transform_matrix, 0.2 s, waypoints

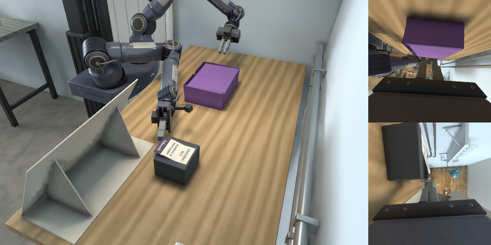R 511 -471 856, 34 -94 -7, 2 -7 100, 0. L 527 150 911, 0 -85 -53, 100 0 0, 13. Base. Camera 853 -1066 1459, -31 72 -62, 92 40 0
right matrix: 0.940 0.024 0.339 0.511 0.340 -0.070 -0.938 -0.471 0.002 0.997 -0.074 0.856; gripper: 0.000
left matrix: 0.002 1.000 0.001 0.527 0.533 0.000 -0.846 0.150 -0.846 0.002 -0.533 0.911; gripper: 0.013
base: 0.000 0.000 0.000

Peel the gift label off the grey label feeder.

right matrix: 0.943 0.025 0.331 0.511 0.332 -0.070 -0.941 -0.471 0.000 0.997 -0.075 0.865
left matrix: 0.000 1.000 0.002 0.527 0.532 0.002 -0.847 0.150 -0.847 0.002 -0.532 0.911
